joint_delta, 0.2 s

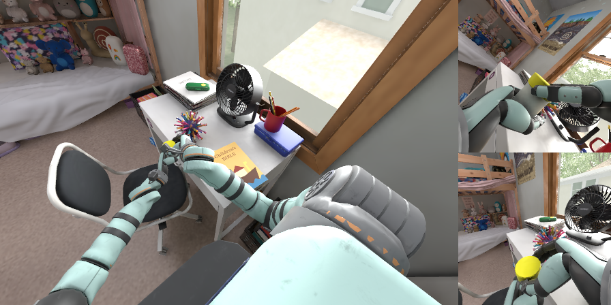R joints 14 13 -16 125 11 -90 120, 512 -172 876, 60 45 -66, 60 -80 0, 38, tips 12 14 105, 17 65 105, 3 63 105. L joints 47 0 -53 55 5 17 111, 508 -210 832, -11 -99 6, -99 11 5, 0, tips 14 -35 103, 20 -44 97, 4 -33 87. Torso joints 221. Camera 132 -54 1337, 41 -46 -79, -65 -75 10

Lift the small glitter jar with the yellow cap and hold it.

R503498501499503492498501t500499500i500502500m501502500 L499500501501499499498501t498496501i498508496m501508496
